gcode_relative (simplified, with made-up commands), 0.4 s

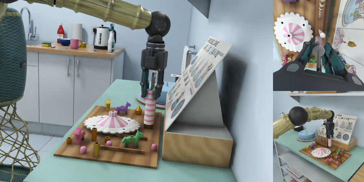R 868 -459 997, 0 0 -100, 96 -28 0, 31. Base. Camera 852 -1409 1244, -4 97 -25, 100 6 8

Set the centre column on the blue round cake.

G91 G1 X-0.3 Y-0.3 Z25.0 A0.0 B0.0 C0.0 S0.1
